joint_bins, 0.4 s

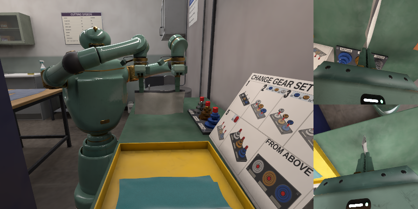R joints 120 -7 -79 72 -126 130 -22, 480 94 175, 1 0 -100, -83 56 -1, 2. L joints 117 39 -80 83 151 -140 -24, 576 242 175, 0 0 -100, -83 55 0, 2. Torso joints 199. Base. Camera 1192 -325 322, -79 56 -26, 58 81 -1

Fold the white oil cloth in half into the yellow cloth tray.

128 128 128 128 128 128 128 0 128 128 128 128 128 128 128 0 128 155 111 128
